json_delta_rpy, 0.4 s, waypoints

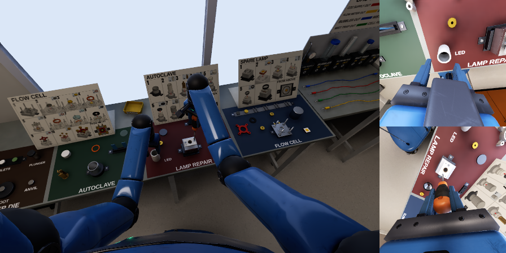R 590 5 246, 0 0 -100, 54 84 0, 32. L 507 211 112, 0 0 -100, -5 -100 0, 56. Base. Camera 102 4 910, 57 3 -82, 6 -100 0

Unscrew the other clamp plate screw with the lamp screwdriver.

{"right": {"position": {"x": -1.5, "y": -0.8, "z": -0.3}, "rotation": {"roll": 0.0, "pitch": 0.0, "yaw": -36.3}, "grip": 0.00}, "left": {"position": {"x": 0.0, "y": 0.0, "z": -0.1}}, "base": {"forward": 0.0, "left": 0.1, "turn_left": 0.0}}
